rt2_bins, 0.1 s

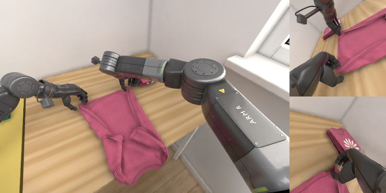R 662 -28 30, 0 0 -100, 78 -63 0, 30, tips 15 24 124, 21 69 125, 4 69 125, -13 69 121, -28 71 109. L 574 199 24, 3 -4 -100, -65 76 -5, 31, tips 15 -24 124, 21 -70 125, 4 -70 125, -12 -70 121, -28 -72 110. Base. Camera 164 -14 480, 67 -15 -73, -18 -98 3

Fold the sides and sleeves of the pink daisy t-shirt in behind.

0 128 128 126 128 128 128 176 128 128 128 128 128 128 128 128 128 128 128 128 128 128 128 128 128 127 128 128 128 174 128 128 128 128 128 128 128 128 128 128 128 128 128 128 128 128 128 128
